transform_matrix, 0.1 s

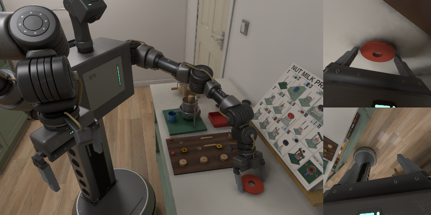R 422 -388 398, 0 0 -100, 0 -100 0, 110. L 765 88 16, 39 -27 -88, 58 82 0, 104. Base. Camera 752 -565 768, -44 70 -56, 86 52 -2
right matrix: 1.000 -0.001 0.000 0.422 -0.001 -1.000 0.000 -0.388 0.000 0.000 -1.000 0.398; gripper: 0.110
left matrix: -0.719 0.578 0.386 0.765 0.509 0.816 -0.274 0.088 -0.473 0.000 -0.881 0.016; gripper: 0.104
base: 0.000 0.000 0.000

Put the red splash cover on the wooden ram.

left matrix: -0.719 0.577 0.386 0.765 0.508 0.816 -0.274 0.088 -0.474 0.000 -0.881 0.016; gripper: 0.086
base: 0.000 0.000 -0.001
